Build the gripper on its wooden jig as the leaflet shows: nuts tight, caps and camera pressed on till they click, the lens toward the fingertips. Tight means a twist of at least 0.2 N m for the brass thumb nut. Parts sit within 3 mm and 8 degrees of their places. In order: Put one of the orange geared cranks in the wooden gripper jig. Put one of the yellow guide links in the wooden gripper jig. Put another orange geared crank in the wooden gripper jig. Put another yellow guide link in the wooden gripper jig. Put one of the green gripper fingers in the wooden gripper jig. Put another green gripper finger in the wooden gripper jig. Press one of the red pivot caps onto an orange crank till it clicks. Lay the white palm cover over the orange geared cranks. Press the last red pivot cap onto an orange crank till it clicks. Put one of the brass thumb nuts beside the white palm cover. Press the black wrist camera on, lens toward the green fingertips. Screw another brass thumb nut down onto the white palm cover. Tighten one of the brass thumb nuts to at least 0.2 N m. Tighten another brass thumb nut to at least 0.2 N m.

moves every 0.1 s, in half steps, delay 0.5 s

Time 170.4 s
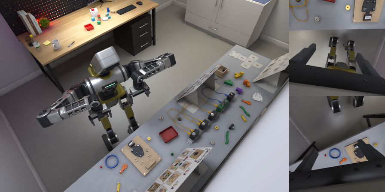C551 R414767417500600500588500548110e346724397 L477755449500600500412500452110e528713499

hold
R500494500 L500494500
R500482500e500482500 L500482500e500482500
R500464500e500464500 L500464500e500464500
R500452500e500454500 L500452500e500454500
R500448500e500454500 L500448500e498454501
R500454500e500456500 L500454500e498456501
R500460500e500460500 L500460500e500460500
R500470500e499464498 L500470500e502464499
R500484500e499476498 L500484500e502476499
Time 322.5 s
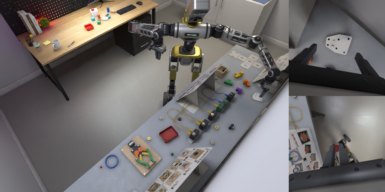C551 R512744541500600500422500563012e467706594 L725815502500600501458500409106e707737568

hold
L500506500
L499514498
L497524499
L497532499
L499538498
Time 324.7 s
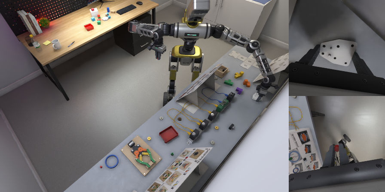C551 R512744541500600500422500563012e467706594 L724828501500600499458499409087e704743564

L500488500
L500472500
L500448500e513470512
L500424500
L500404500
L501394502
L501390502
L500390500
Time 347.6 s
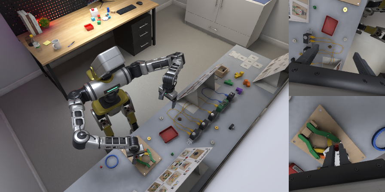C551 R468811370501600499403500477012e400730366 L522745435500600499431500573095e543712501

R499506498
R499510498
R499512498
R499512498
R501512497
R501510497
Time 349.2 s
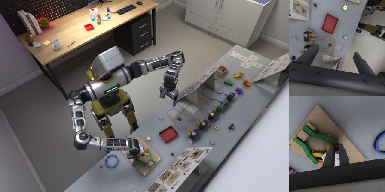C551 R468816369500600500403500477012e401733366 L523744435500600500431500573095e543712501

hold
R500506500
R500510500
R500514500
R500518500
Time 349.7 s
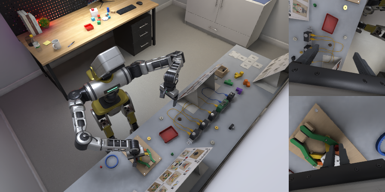C551 R468818369500600500403500477012e402734366 L523744435500600500431500573095e543712501

hold
hold
R499508498
R499502498500500500510
R499502498500500500508
R500498500
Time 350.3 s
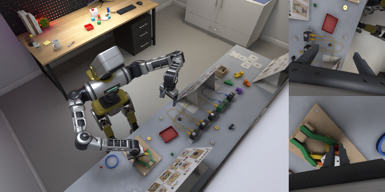C551 R468819369500600500403500477012e402735366 L523744436500600500431500573095e543712501

R501488502
R501476502
R497460499
R490448497500502500500e483462496
R471454496500508500500
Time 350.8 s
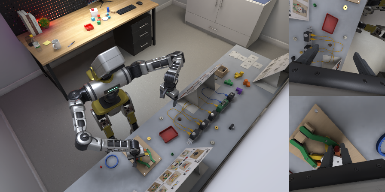C551 R467819369500600500403500477020e402735366 L523744435500600500431500573095e543712501

R448470494500512500504
R421486489500518500500
R400494484500524500500
R387500483500528500500
R382500482501530502500
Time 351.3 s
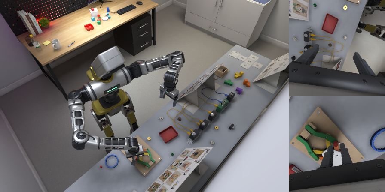C551 R465809369500600500402500479020e398728365 L523744435500600500431500573095e543712501

R380500483501530502500
R382500482500528500500e383496523
R387502483500526500500e388500532
R396502484501526502500e405506536
R419512488501520502500e427510532
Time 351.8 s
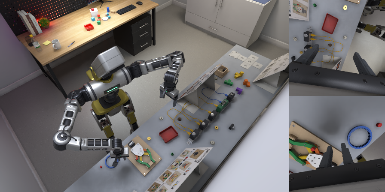C551 R435807365500600499400500505024e371724363 L523744435500600500431500573095e543712501

R443522491501514502500
R468532495501508502500
R486538497
R496532500e501518497
R500522500e497518499
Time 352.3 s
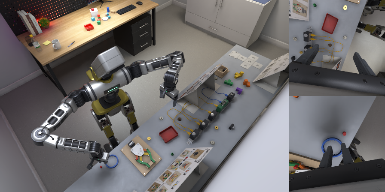C551 R410808361500600500403500525024e343725371 L523744435500600500431500573095e543712501

hold
hold
hold
hold
R500506500
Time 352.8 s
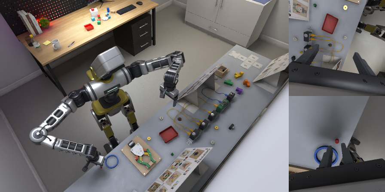C551 R405816361499600500404499529024e341730372 L523744435500600500431500573095e543712501

R500514500
R501526502
R501534502
R500538500
R500538500
R501528502
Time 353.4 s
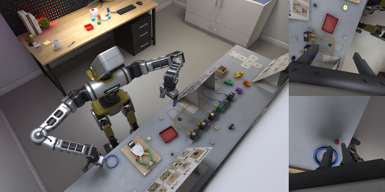C551 R405818360500600500404500529024e342731372 L523744435500600500431500573095e543712501

R500516500
R500508500499500498500
hold
hold
R500500500500500500476
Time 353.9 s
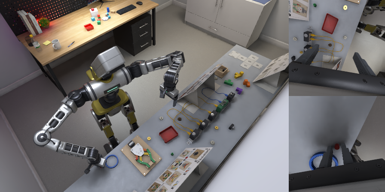C551 R405827361499600500404499529024e345734370 L523744435500600500431500573095e543712501

hold
hold
hold
hold
hold
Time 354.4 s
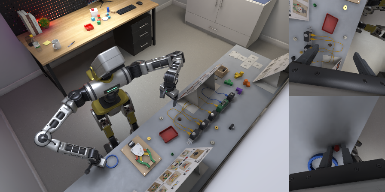C551 R405828361500600500404500529024e345734370 L523744435500600500431500573095e543712501

R500488500
R500474500
R500452500
R503436501
R512428504e491472505 Le500500500
R524432508501498502500
R548448514501494502500
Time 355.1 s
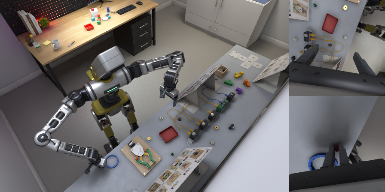C551 R405825361500600500404500529013e344733371 L523744435500600500431500573095e543712501

R573468524502492499500
R595484530502492499500
R610492536500490500500e611488465
R617494539500490500500
R617492539500490500500
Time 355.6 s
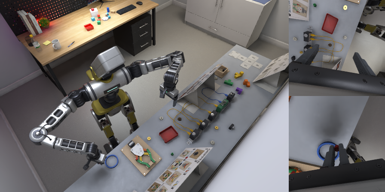C551 R411808362500600500404500527013e344727371 L523744435500600500431500573095e543712501

R617492539499488498500
R617494537499488498500
R617494539499490498500
R617494537499490498500e611504522
R612494537500490500500e608504532
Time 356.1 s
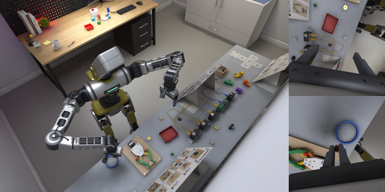C551 R440805372499600500402499518013e373725363 L523744435500600500431500573095e543712501

R604494533500490500500e595508537
R583504528499492498500e575516534
R560514518499494498500e556518528
R533528509e532518518
R514538503
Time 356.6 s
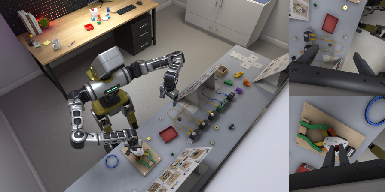C551 R474803383499600500400499507013e404727367 L523744435500600500431500573095e543712501

R504532500
R500520500
R499510498
hold
R500500500
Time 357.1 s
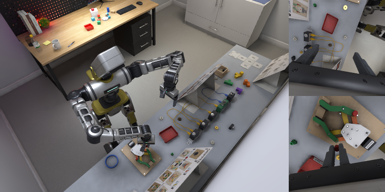C551 R486808387499600500400499504013e418732374 L523744435500600500431500573095e543712501

hold
hold
R500504500
R500510500
R499512503
R499512503
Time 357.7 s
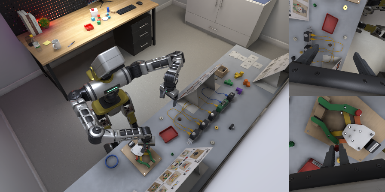C551 R486811387500600499400500504013e418734374 L523744435500600500431500573095e543712501

R501512502
R500512500
R500510500
R500510500
R500512500
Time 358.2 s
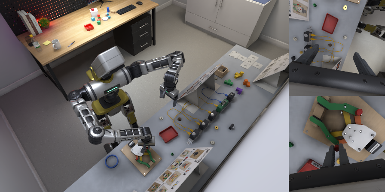C551 R486814387500600500400500504013e419735374 L523744435500600500431500573095e543712501

R500512500
R500512500
R500512500
R500510500
hold
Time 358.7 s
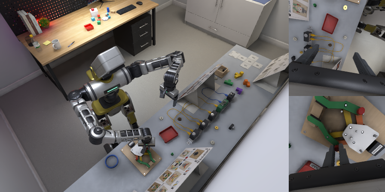C551 R486817387500600499400500504013e419737375 L523744435500600500431500573095e543712501

hold
R500506500
R500510500
R500514500
R500518500502500499500
